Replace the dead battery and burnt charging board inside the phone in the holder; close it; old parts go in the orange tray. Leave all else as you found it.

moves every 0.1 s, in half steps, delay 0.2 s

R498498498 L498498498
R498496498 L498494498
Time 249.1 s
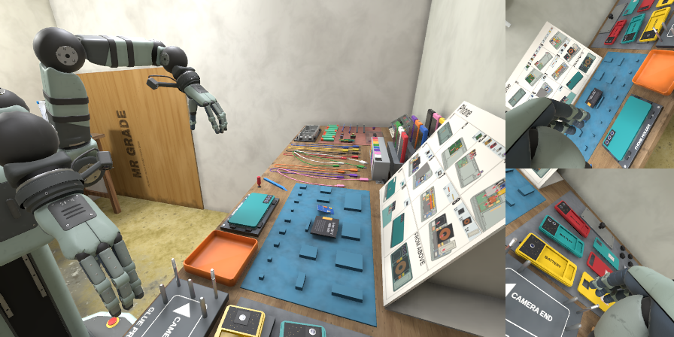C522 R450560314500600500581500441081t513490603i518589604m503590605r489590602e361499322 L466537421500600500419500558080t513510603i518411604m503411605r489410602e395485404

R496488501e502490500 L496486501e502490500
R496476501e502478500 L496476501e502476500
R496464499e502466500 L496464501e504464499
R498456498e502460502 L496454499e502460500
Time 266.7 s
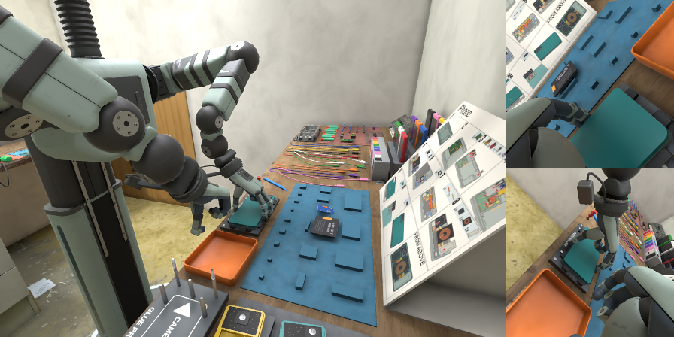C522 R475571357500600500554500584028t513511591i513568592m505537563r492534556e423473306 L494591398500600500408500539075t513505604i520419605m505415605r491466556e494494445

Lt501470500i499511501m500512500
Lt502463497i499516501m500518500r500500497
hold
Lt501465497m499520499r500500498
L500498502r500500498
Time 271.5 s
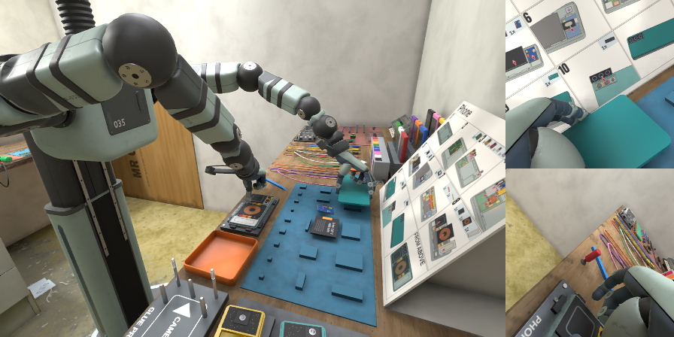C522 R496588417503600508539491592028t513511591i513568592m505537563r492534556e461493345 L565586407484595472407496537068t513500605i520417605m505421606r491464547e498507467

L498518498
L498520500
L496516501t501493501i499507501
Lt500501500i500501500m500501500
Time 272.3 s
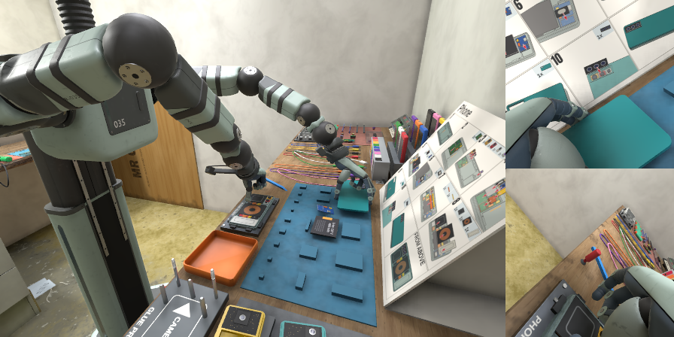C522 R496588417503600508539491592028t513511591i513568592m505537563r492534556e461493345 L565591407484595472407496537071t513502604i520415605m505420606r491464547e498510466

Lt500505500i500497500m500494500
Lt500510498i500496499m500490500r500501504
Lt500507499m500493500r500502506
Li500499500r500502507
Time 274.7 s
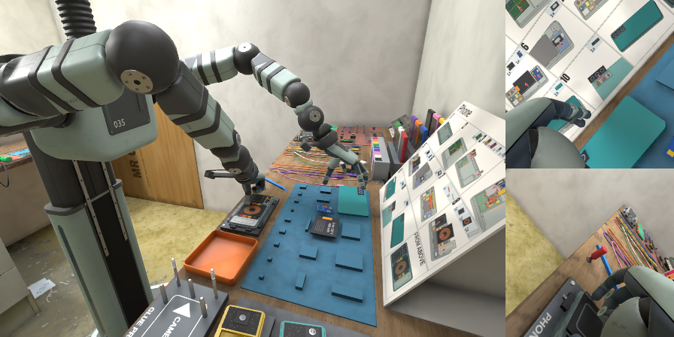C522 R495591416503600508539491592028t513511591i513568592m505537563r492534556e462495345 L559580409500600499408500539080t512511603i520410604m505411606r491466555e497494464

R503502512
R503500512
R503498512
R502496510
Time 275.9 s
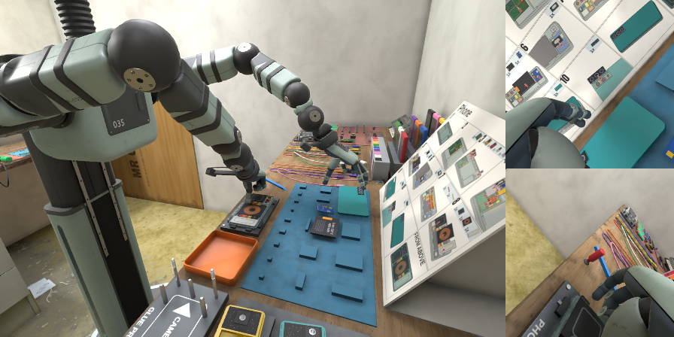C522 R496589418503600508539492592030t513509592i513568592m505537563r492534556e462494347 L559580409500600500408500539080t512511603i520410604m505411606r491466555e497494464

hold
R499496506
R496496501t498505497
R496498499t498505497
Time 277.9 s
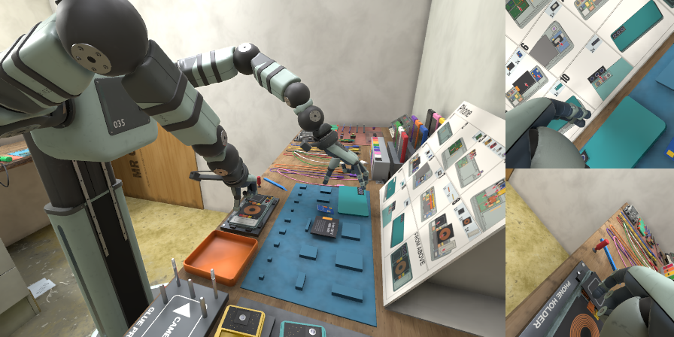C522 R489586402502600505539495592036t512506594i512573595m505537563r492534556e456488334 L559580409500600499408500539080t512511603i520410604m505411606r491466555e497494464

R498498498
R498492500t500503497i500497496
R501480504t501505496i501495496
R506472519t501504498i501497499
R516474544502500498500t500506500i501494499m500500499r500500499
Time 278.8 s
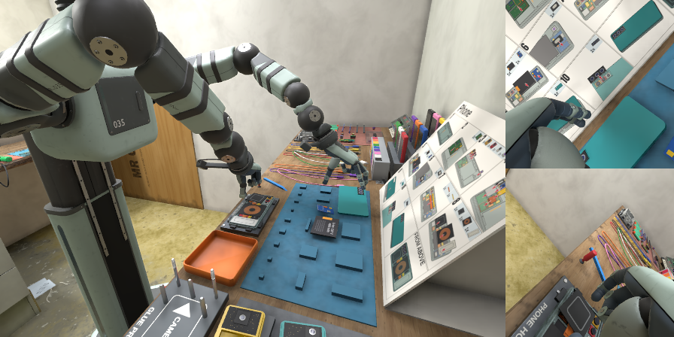C522 R494582413503600507539493592027t513512591i513567592m505537562r491534555e459487342 L559580409500600499408500539080t512511603i520410604m505411606r491466555e497494464

R501522504
R498510498
hold
hold
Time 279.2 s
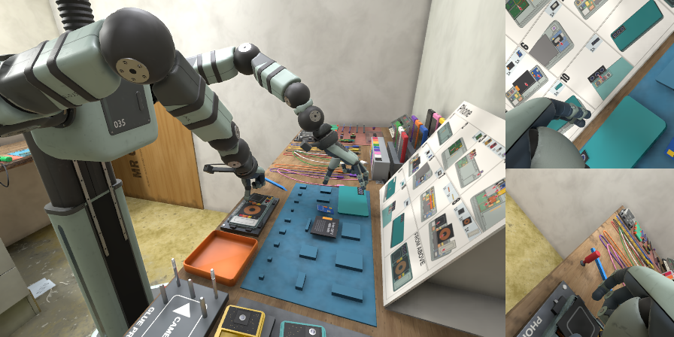C522 R495587416504600508539491592028t513511590i513567591m505537562r492534556e461492344 L559580409500600499408500539080t512511603i520410604m505411606r491466555e497494464

hold
R498506500
R498512500
R498516500
R498514498
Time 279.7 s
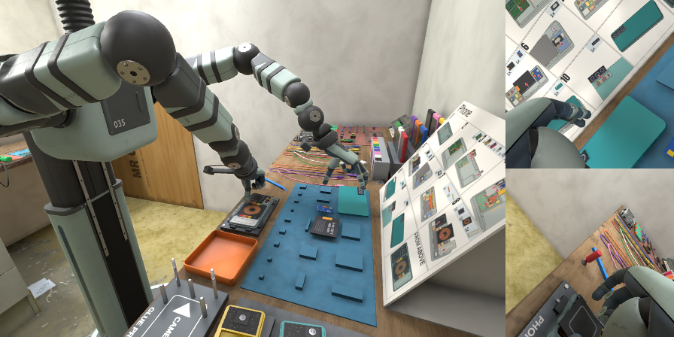C522 R495588416504600508539491592028t513511590i513567591m506537562r492534555e461493345 L559580409500600499408500539080t512511603i520410604m505411606r491466555e497494464

R496510499
R496506501
R499504504
R500502508500498502500
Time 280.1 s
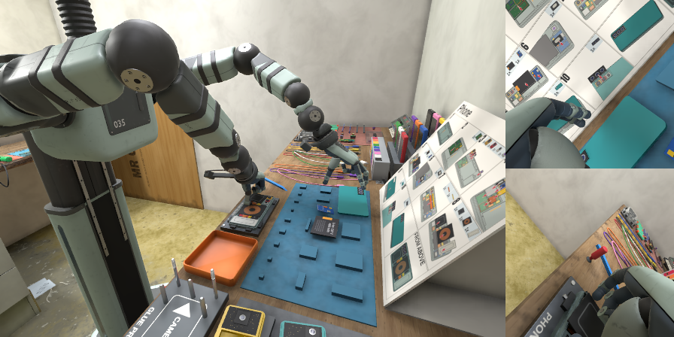C522 R495591416504600508539491592028t513511590i513567591m506537562r492534555e462494345 L559580409500600499408500539080t512511603i520410604m505411606r491466555e497494464

R503502514
R506500515500500500500
R503496512
R502496508
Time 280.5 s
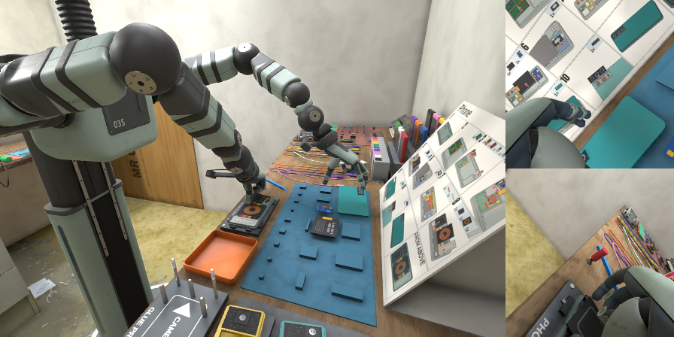C522 R496591418503600508539492592029t513510591i513567591m506537562r492534555e462495347 L559580409500600499408500539080t512511603i520410604m505411606r491466555e497494464

R501494506
R501494506t499502500
R501492506
R501490504
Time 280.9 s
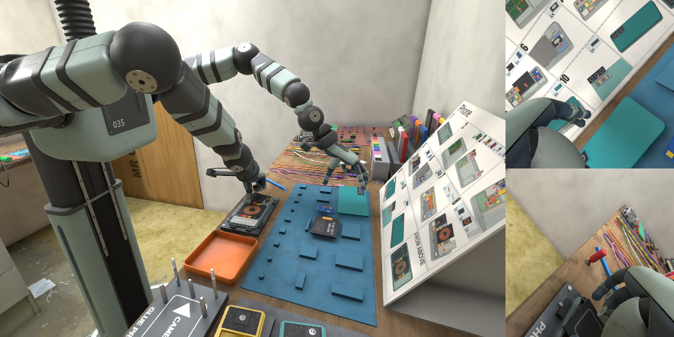C522 R496590419503600508539492592030t514509591i513567591m506537562r492534555e462495347 L559580409500600499408500539080t512511603i520410604m505411606r491466555e497494464

Rt498503499
hold
Rt499502499
hold
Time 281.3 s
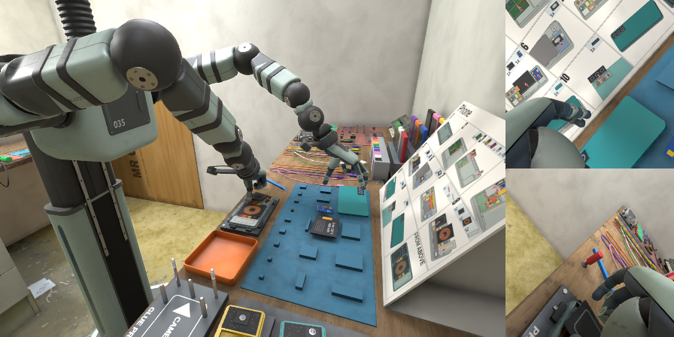C522 R496589419503600508539491592028t513511591i513567591m506537562r492534555e462494347 L559580409500600499408500539080t512511603i520410604m505411606r491466555e497494464

Rt499501499
hold
R498500498t499500500
R496500493t499499500
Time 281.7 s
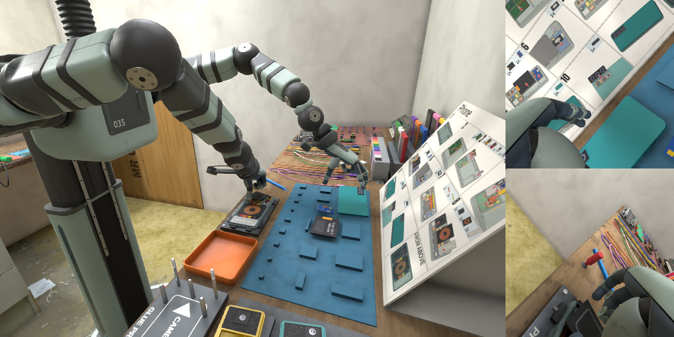C522 R496589419503600508539491592027t513512590i513567591m506537562r492534555e462494347 L559580409500600499408500539080t512511603i520410604m505411606r491466555e497494464

R493502489
R493502487
R493502489e499510488
R494502493t501499500
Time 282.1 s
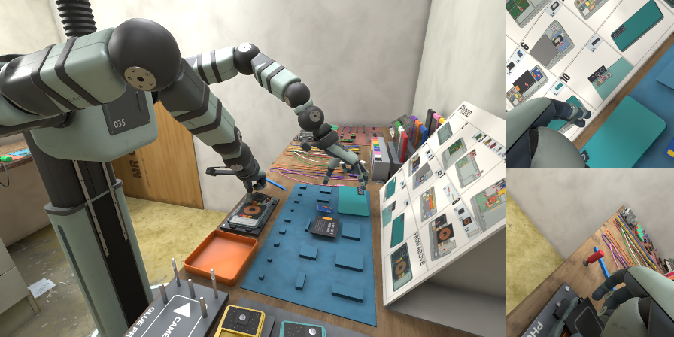C522 R496589418503600508539491592027t512512590i513567591m506537562r492534555e462494346 L559580409500600499408500539080t512511603i520410604m505411606r491466555e497494464

R495502495
R497498495
R496494493t500498500i500502500
R493486487t501495503i499505504
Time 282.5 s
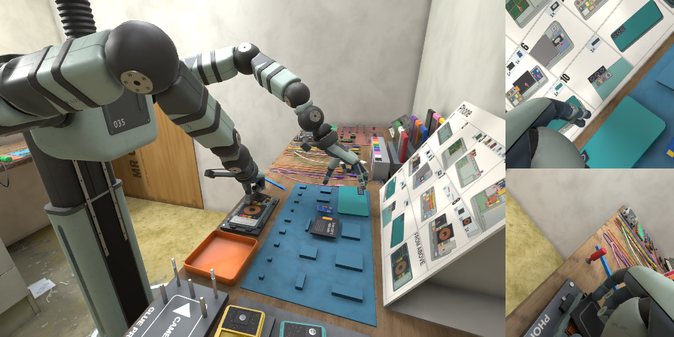C522 R495590416503600508539491592028t513511590i513567591m506537562r492534555e462495344 L559580409500600499408500539080t512511603i520410604m505411606r491466555e497494464

R487480478498500500500t501495504i499505504
R480484457496500501500
R474490438496500501500t499498502
R474494442497500503500t499500500
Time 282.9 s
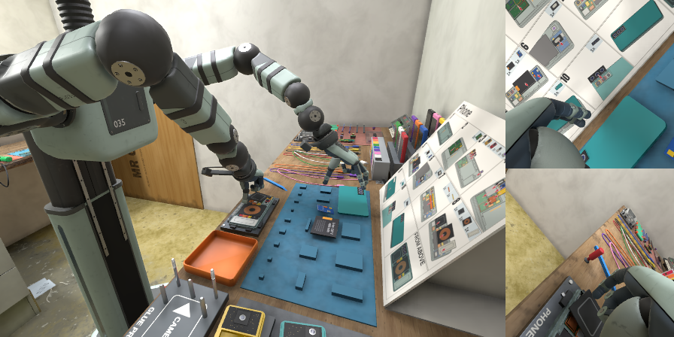C522 R493587411503600507539493592036t514506594i512573595m506537562r492534555e460490341 L559580409500600499408500539080t512511603i520410604m505411606r491466555e497494464

R480496459t499500500
R489498480
hold
hold
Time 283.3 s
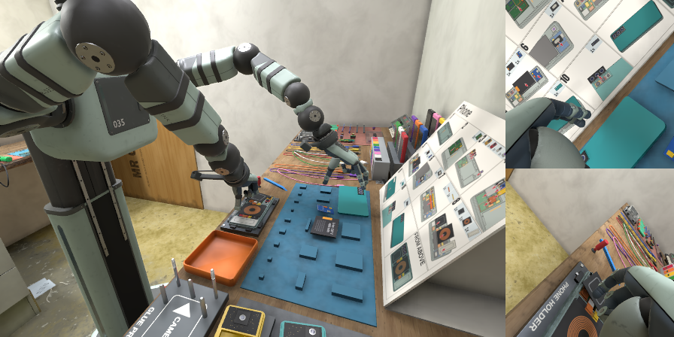C522 R489586402502600505539494592036t513506594i512573595m506537562r492534555e457488334 L559580409500600499408500539080t512511603i520410604m505411606r491466555e497494464

hold
hold
hold
R498508500
R498516500
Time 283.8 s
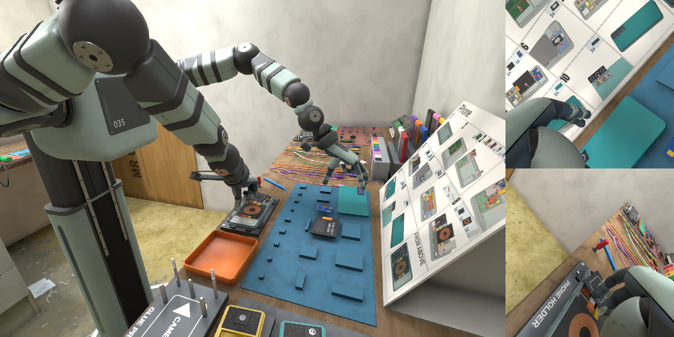C522 R489586402502600505539495592036t513506594i512573595m506537562r492534555e457488334 L559580409500600499408500539080t512511603i520410604m505411606r491466555e497494464

R498518500
R498514500
R499508504
R501500506
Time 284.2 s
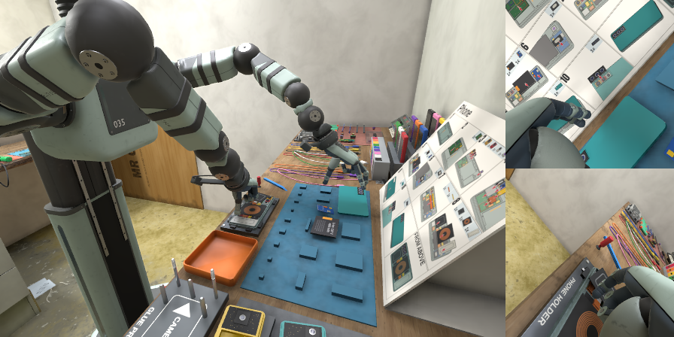C522 R489590402502600505539495592036t513506594i512573595m506537562r492534555e458490335 L559580409500600499408500539080t512511603i520410604m505411606r491466555e497494464

R501494506
R501490506
R500486508
R500482510500500498500
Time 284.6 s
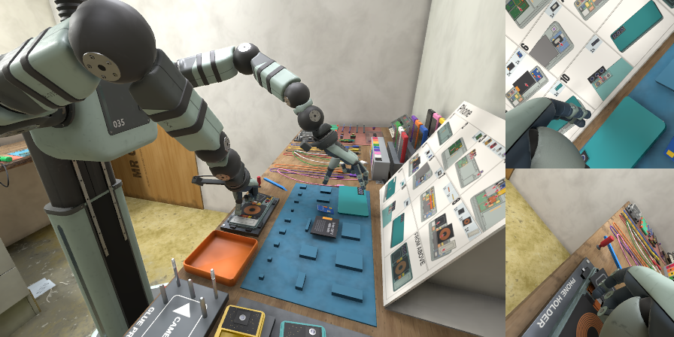C522 R490589403502600505539495592037t513505595i512573595m506537562r492534555e458490336 L559580409500600499408500539080t512511603i520410604m505411606r491466555e497494464

R503484514t500502499
R504488518t500503499
R507492521
R507496523t500505499
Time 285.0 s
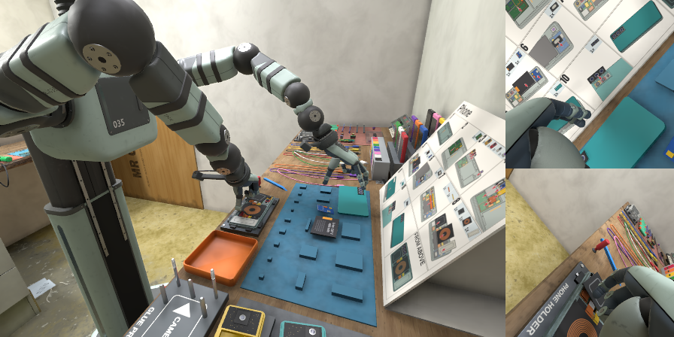C522 R490586405502600504539495592039t513503595i512573595m506537562r492534555e458488337 L559580409500600500408500539080t512511603i520410604m505411606r491466555e497494464

R504504519
R503512512
R498514502t500502500
R497510497
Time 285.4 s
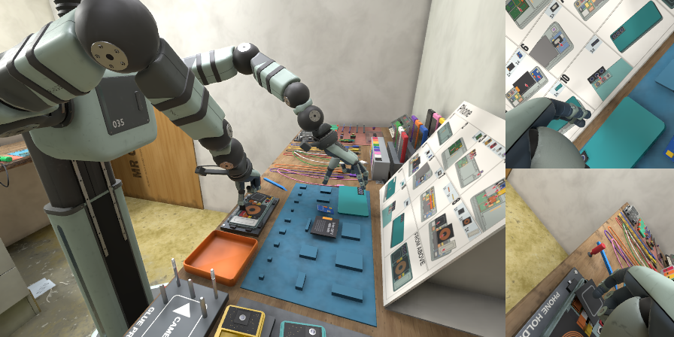C522 R492586408502600504539495592035t513507594i512573595m506537562r492534555e459488340 L559580409500600499408500539080t512511603i520410604m505411606r491466555e497494464

R494508493
R494508493t500500501i501498498
R495508495t500502501i501497500
R497508495t500506500i501494500m500500498r500500498
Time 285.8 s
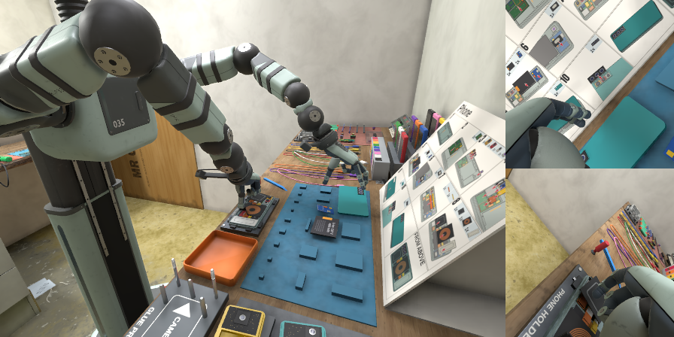C522 R491588407502600504539495592035t513507594i512572595m506537562r492534555e459489339 L559580409500600499408500539080t512511603i520410604m505411606r491466555e497494464

R497504495t500508499i500494500m500500497
R497502495t500509499i500495499r500500497
R497500497i500497499m500500497
R497500497t501508498i501497498r500500498
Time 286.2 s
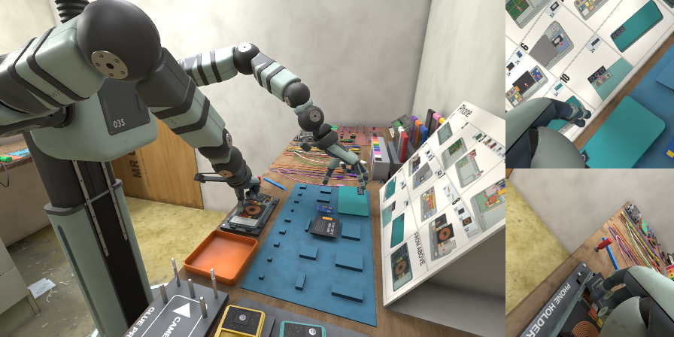C522 R491589405502600504539495592029t513509593i513565594m506537560r492534553e459490338 L559580409500600499408500539080t512511603i520410604m505411606r491466555e497494464

R497500497t501512495i501493495m500500497r500500498e498508490
R497498497t501512496i501493496
R495498497t501512496i501493497m500500498r499501498
R495498497t501509498m500501498
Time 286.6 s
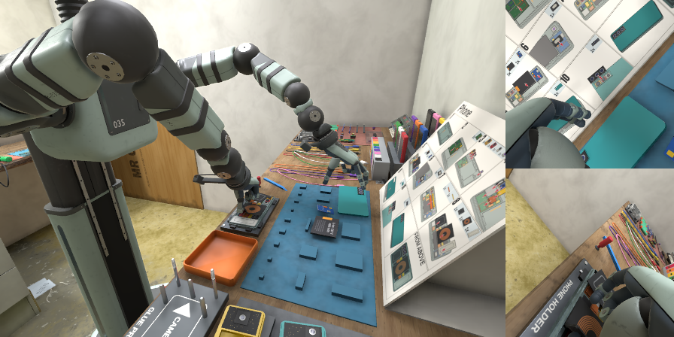C522 R490589404502600505539495592018t513517590i514559590m506537557r492534551e458491336 L559580409500600499408500539080t512511603i520410604m505411606r491466555e497494464

R497500495t501507499i501495499r500501498
R496500493t501507499i501494499
R496500493t501507499i501493499
R496500493t501507498i501493499
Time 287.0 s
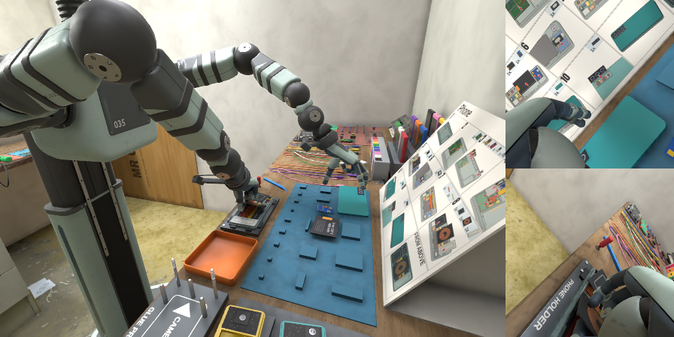C522 R490589403502600505539495592004t515528588i515552588m506538555r492535549e458490335 L559580409500600499408500539080t512511603i520410604m505411606r491466555e497494464

R496498493t501508497i501493498
R494498493t501508497i501493498
R494500493t501509496i502491497m500500499r500501499
R496502493t501509496i502490496
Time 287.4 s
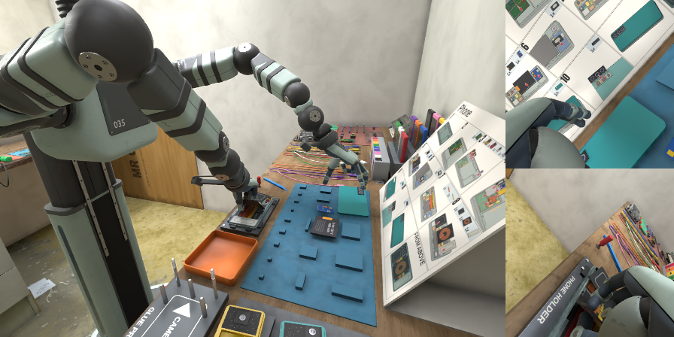C522 R489589402503600505539495592000t515533587i516548588m506538555r492535548e457490334 L559580409500600499408500539080t512511603i520410604m505411606r491466555e497494464

R494502493t501510496i501489495
Rt501511495i500489495m500500499
R497500497t501512494i502489494
Ri502488493
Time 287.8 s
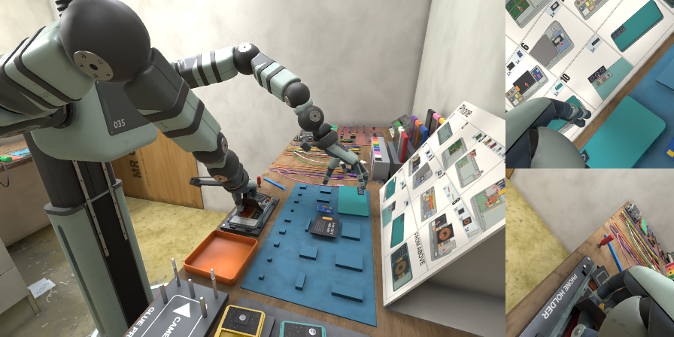C522 R489589401503600505539495592000t515534588i516546590m506538554r492536547e457490334 L559580409500600499408500539080t512511603i520410604m505411606r491466555e497494464

hold
R499502496
hold
hold
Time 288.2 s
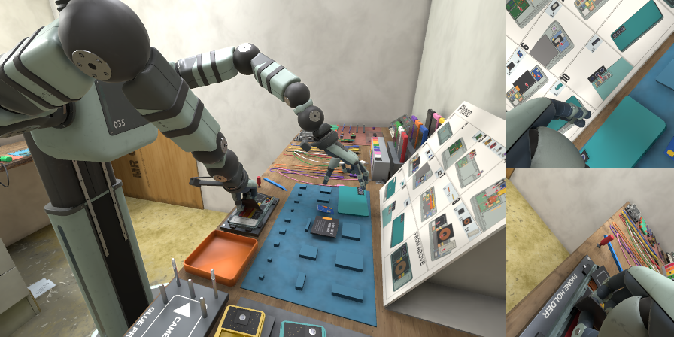C522 R489589400503600505539495592000t515534588i516546590m506538553r492536547e457490333 L559580409500600499408500539080t512511603i520410604m505411606r491466555e497494464

R500498498
R502494498
R502492498
R502492498
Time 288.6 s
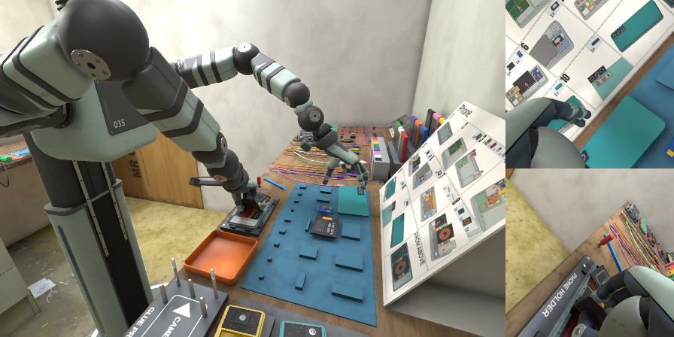C522 R489589400502600505539495592000t515534588i516546590m506538553r492536547e457489333 L559580409500600499408500539080t512511603i520410604m505411606r491466555e497494464

R502494498t502512494i502487492
R502494498
R502492498
R502492498
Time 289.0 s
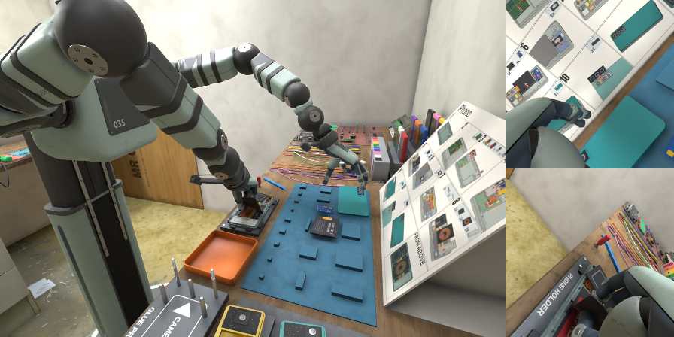C522 R490587400503600505539495592000t515534589i516545590m506538553r492536547e456488333 L559580409500600499408500539080t512511603i520410604m505411606r491466555e497494464

R502492498
R502488498
R500478498
R497468497
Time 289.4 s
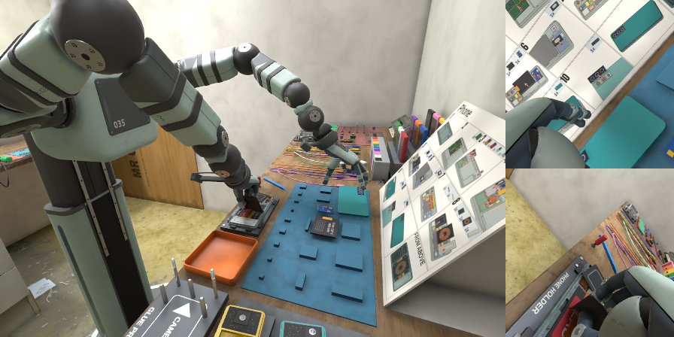C522 R491585399502600505539495592000t515534589i516545591m506538553r492536547e456487333 L559580409500600499408500539080t512511603i520410604m505411606r491466555e497494464

R497462497508500498500
R497462495513500495500t502513493i502488490
R494468493519500492500
R497472495521500491500
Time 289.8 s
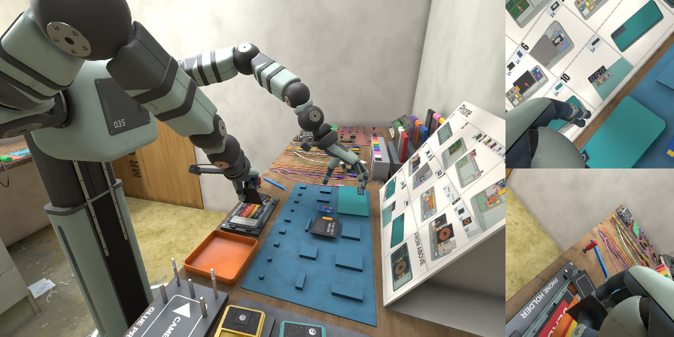C522 R490578399504599509539490592000t515534589i516545591m506538553r492536547e452483329 L559580409500600499408500539080t512511603i520410604m505411606r491466555e497494464

R497484497513500495500
hold
hold
hold
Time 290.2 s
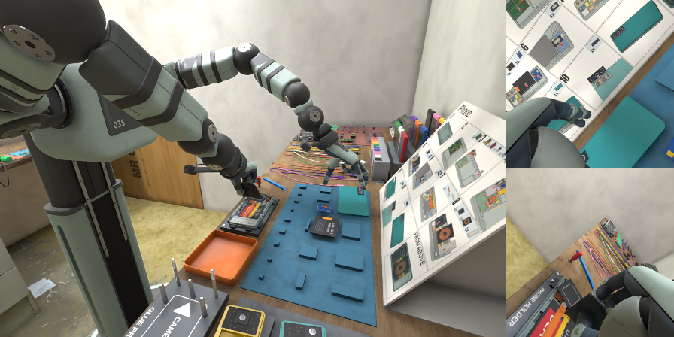C522 R490575398508598519538480590000t515534590i517544590m506538553r492536547e450484324 L559580409500600499408500539080t512511603i520410604m505411606r491466555e497494464

hold
R496498501
R497500503
hold
